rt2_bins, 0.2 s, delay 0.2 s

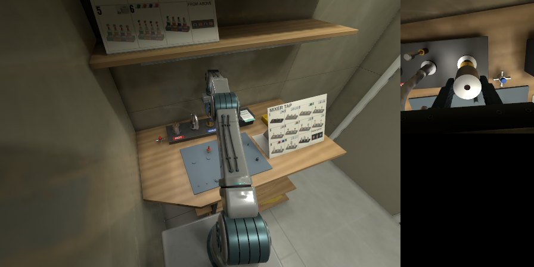R 746 -167 158, 0 0 -100, 0 -100 0, 45. Base. Head -17 46. Camera 0 127 772, 67 -20 -72, -29 -96 0

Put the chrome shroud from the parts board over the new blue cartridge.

0 128 128 115 128 128 128 173 128 128 128 128 128
